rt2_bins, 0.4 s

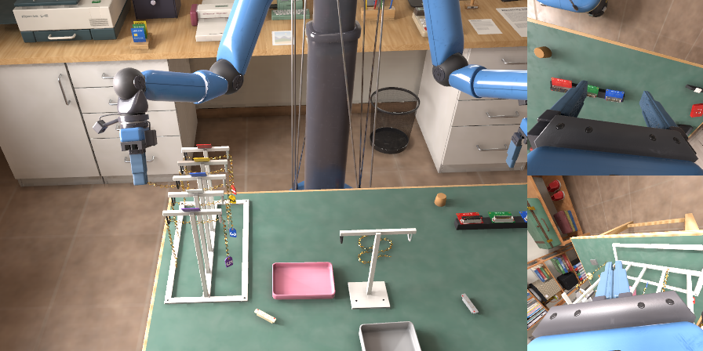R 541 -565 242, 56 2 -83, -83 5 -55, 4. L 464 432 155, 0 0 -100, 0 100 0, 94. Base. Camera 1489 -307 1055, -75 3 -66, 6 100 -3

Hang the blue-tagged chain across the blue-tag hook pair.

0 130 135 83 156 132 148 255 128 128 128 128 128 128 0 128 128 128
